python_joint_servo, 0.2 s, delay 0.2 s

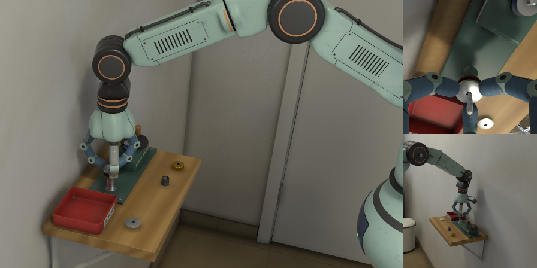R joints -20 47 61 -3 64 -160, 588 218 55, 0 0 -100, -100 -1 0, 26, tips 0 -22 132, 18 10 133, -18 10 133. Torso joints 262. Camera 141 1182 780, 22 -83 -51, -95 -31 9
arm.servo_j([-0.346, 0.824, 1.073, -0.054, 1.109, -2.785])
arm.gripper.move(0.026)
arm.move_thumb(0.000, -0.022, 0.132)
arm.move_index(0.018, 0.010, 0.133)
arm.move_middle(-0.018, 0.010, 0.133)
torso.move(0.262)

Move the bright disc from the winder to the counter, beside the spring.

arm.servo_j([-0.354, 0.740, 1.064, -0.053, 1.200, -2.783])
arm.gripper.move(0.010)
arm.move_thumb(0.000, -0.018, 0.130)
arm.move_index(0.009, 0.006, 0.128)
arm.move_middle(-0.010, 0.005, 0.128)
